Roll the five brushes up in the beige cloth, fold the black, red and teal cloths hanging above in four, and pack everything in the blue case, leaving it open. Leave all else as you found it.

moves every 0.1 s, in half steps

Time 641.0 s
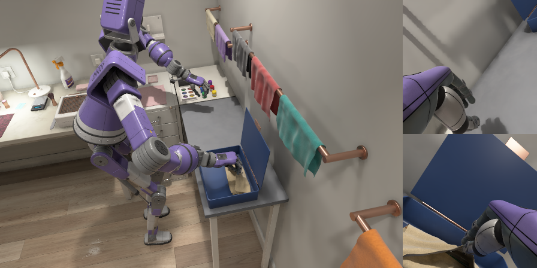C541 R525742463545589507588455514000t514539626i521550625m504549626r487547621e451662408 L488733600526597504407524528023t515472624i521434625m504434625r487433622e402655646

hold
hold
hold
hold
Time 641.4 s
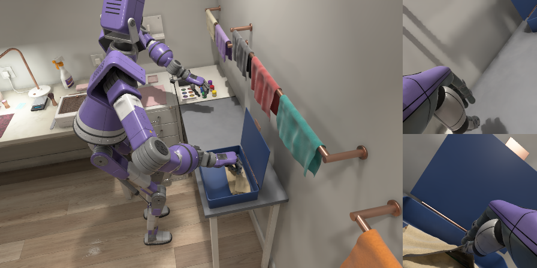C541 R525742463545589507588455514000t514539626i521550625m504549626r487547621e451662408 L488733600526597504407524528023t515472624i521434625m504434625r487433622e402655646

R498498499
R494496498
R491494497499500502500
R486494497499500504500
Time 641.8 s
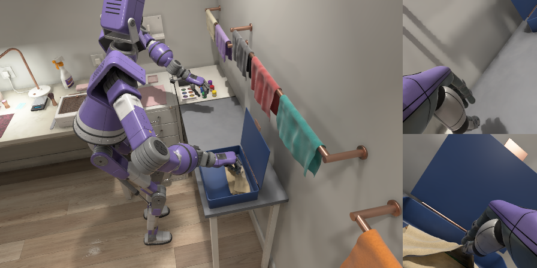C541 R524742463544589507588455514000t514539626i521550625m504549626r487547621e451661407 L488733600526597504407524528023t515472624i521434625m504434625r487433622e402655646

R486496497499500504500
R486498497501500504500
R484504496
R485510495e501496498
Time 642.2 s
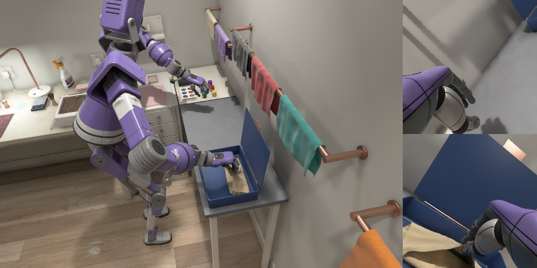C541 R521742462542591507589458514000t514539626i521550625m504549626r487547621e449660406 L488733600526597504407524528023t515472624i521434625m504434625r487433622e402655646

R484514496
R486512497
R486514497
R489516496
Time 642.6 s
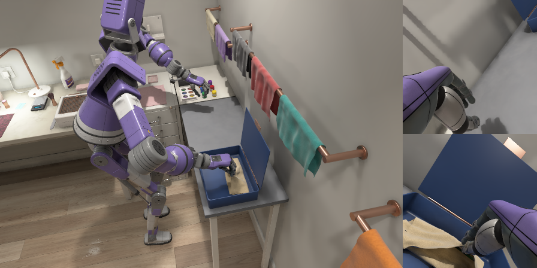C541 R518744462542591507589458514000t514539626i521550625m504549626r487547621e449660406 L488733600526597504407524528023t515472624i521434625m504434625r487433622e402655646

R490520498
R492518499
R492518499
R492518499
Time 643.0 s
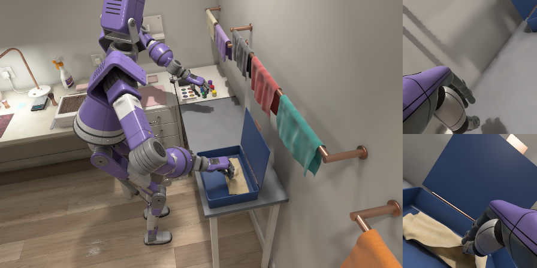C541 R516748461542591507589458514000t514539626i521550625m504549626r487547621e449662407 L488733600526597504407524528023t515472624i521434625m504434625r487433622e402655646

R494518500
R494518498
R496518499
R498518499
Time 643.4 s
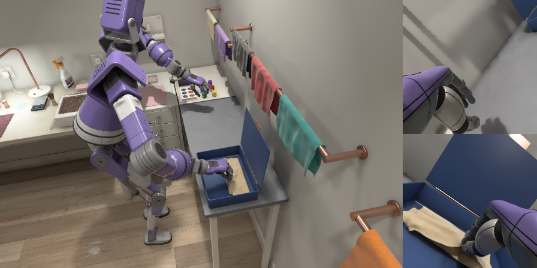C541 R515751461542591507589458514000t514539626i521550625m504549626r487547621e450664407 L488733600526597504407524528023t515472624i521434625m504434625r487433622e402655646

R500516500
R500514500
R500512500
R500510500
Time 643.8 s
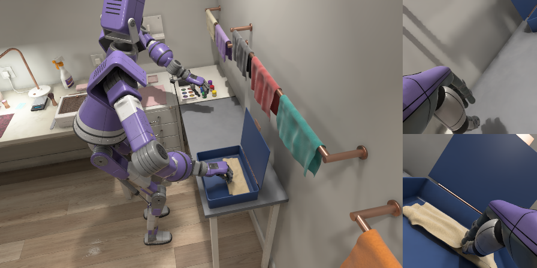C541 R514755461542591507589458514000t514539626i521550625m504549626r487547621e450666409 L488733600526597504407524528023t515472624i521434625m504434625r487433622e402655646

R500508500
R500506500
hold
hold
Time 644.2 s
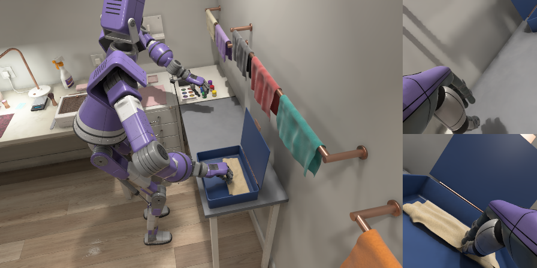C541 R514756461542591507589458514000t514539626i521550625m504549626r487547621e450667409 L488733600526597504407524528023t515472624i521434625m504434625r487433622e402655646

hold
R498500499t501507497i500497499m500500499r500504501
R496500499t501492500i500513502m499515501r499517503
R494502500t501474500i500529502m500534502r499533502
Rt501468499i500535499m500533499r499532500
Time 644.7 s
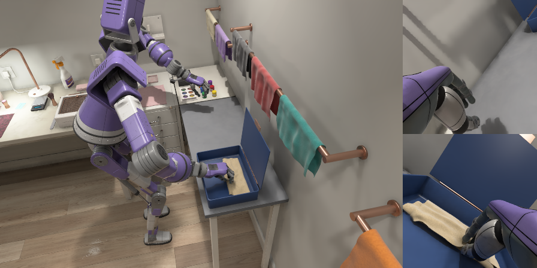C541 R514756461542591507589458514019t515530626i522563627m503565628r486565624e450667409 L488733600526597504407524528023t515472624i521434625m504434625r487433622e402655646

R500502500i499523498r501519498
R503506499t500482499i499511498m501508498r501510498
R504508499t499484499
R504508501t499484500i500501500
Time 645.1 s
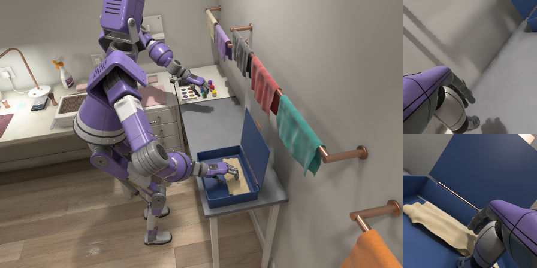C541 R515755461542591507589458514057t516515624i521586625m504586626r487587622e450667409 L488733601526597504407524528023t515472624i521434625m504434625r487433622e402655646

R504508501t499483499
R504508501t499484500
R504508499t499484499
R504510499t499485499
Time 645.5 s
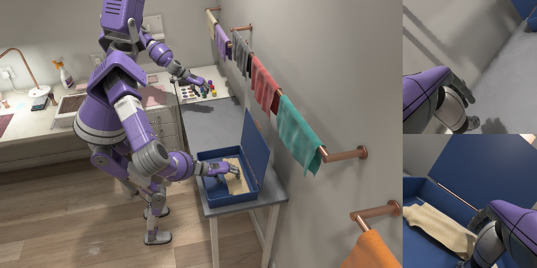C541 R516755461542591507590458514062t515509624i521587625m504586626r487587622e451667409 L488733601526597504407524528023t515472624i521434625m504434625r487433622e402655646

R504510499499500504500t499485499
R504510501497500508500
R506510500497500509500
R506510500497500509500
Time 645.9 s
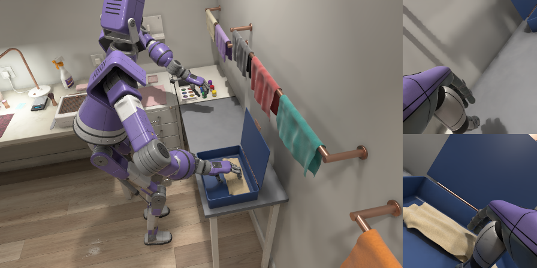C541 R517755462537593506591462514067t515504624i521587626m504586626r487587622e452666409 L488733600526597504407524528023t515472624i521434625m504434625r487433622e402655646

R506510500498500510500t499490499
R506510500498498510500t498492499
R506508500498498510500t498494499
R506508500497500509500t498497499
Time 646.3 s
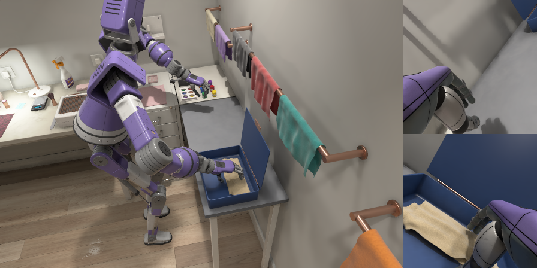C541 R519755462531595505594468515071t515501624i521587626m504586626r487587622e453665409 L488733600526597504407524528023t515472624i521434625m504434625r487433622e402655646

R506506500497500509500t498499499
R506506500497500509500t499501500
R506504500498500510500t499503500e515492505
R506504502498500510500t499505500
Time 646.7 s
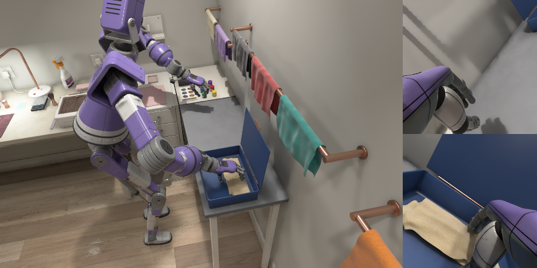C541 R520756462523597504596477515071t514501623i521587626m504586626r487587622e455664410 L488733600526597504407524528023t515472624i521434625m504434625r487433622e402655646

R506504502498500510500t500506500
R502504501498498510500t501504501
hold
hold
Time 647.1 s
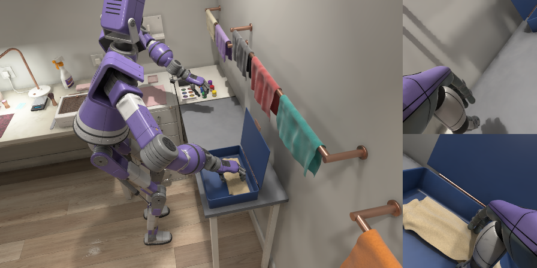C541 R520757462517598503597482516065t515506624i521587626m504586626r487587622e457663411 L488733600526597504407524528023t515472624i521434625m504434625r487433622e402655646

hold
Rt500503500i500498500m500497500r500498500
R500502500499502502500t500509500i500492500m500495500r500492500
Rt500510500i500490500m500495500r500490500
R502502501499500502500t500504500i500495500m500495500r500495499
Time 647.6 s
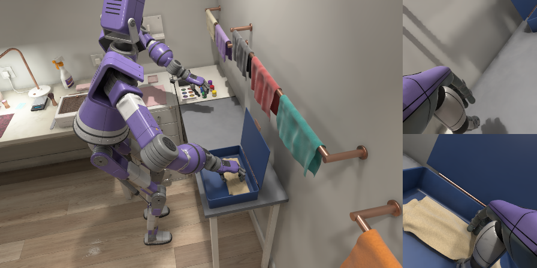C541 R520757462517599503597483515052t515514624i521579626m504582626r487580622e458663411 L488733600526597504407524528023t515472624i521434625m504434625r487433622e402655646

Rt500503500i500497500m500495500r500497499
R500502500501500498500t500501500m500499500r500496500
R500504500t500506499i500496499m500499499r500495500
R500504500501500498500t500509499i500494499m500498499r500496500
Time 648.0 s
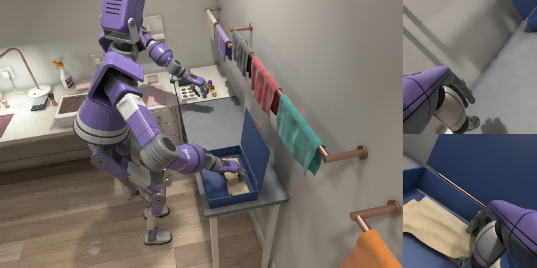C541 R521757462518598503597482516046t515517624i521576625m504579625r487575622e457663411 L488733600526597504407524528023t515472624i521434625m504434625r487433622e402655646

R500502500501500498500m500497500r500497500
R500502500501500498500t500505500i500495500r500497500
R502502501501500498500t500502500m500497500r500497500
R502502501501500498500t500501500r500497500
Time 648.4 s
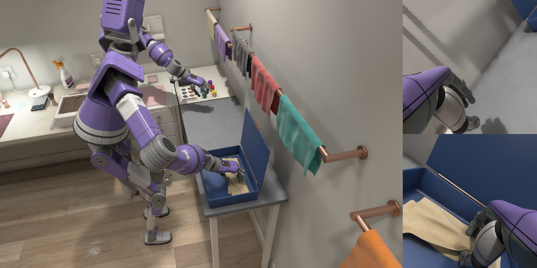C541 R521757462519598503597481516034t515524624i521570625m504576625r487571621e457663411 L488733600526597504407524528023t515472624i521434625m504434625r487433622e402655646

R502502501501500498500t500499500m500498500r500497500
hold
hold
Rt500499500r500499500
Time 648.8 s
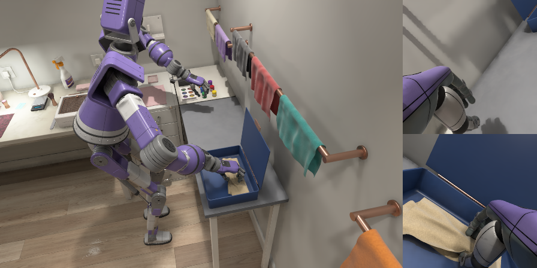C541 R521757462520598503597480515035t515523624i521570625m505574625r487568621e457664411 L488733600526597504407524528023t515472624i521434625m504434625r487433622e402655646

hold
hold
Ri500501500
hold
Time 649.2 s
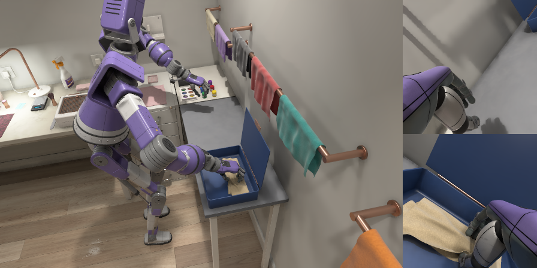C541 R521757462520598503597480516035t515522624i521570625m505574625r487567621e457664411 L488733600526597504407524528023t515472624i521434625m504434625r487433622e402655646

hold
hold
hold
hold
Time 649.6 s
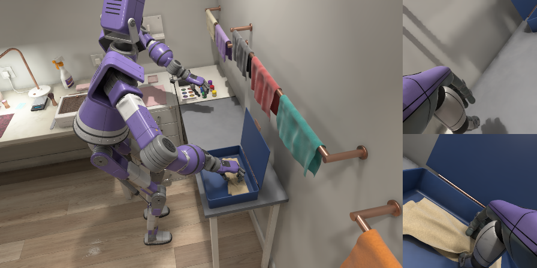C541 R521757462520598503597480516036t515522624i521570625m505574625r487567621e457664411 L488733600526597504407524528023t515472624i521434625m504434625r487433622e402655646

hold
hold
hold
hold
